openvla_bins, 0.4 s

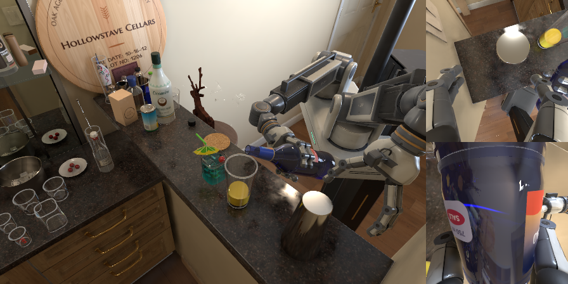R 232 74 687, 32 68 -66, 42 -73 -54, 36, tips 0 -30 144, 12 22 144, -12 24 144. L 287 123 536, -39 78 49, -35 -62 70, 119, tips 0 69 145, 12 -67 147, -12 -67 147. Camera 634, 0 -75 -66

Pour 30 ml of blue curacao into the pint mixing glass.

130 131 125 125 127 122 42 128 128 128 128 128 128 128 128 128 128 128 128 128 128 128 241 128 128 128 128 128 128 128 128 128
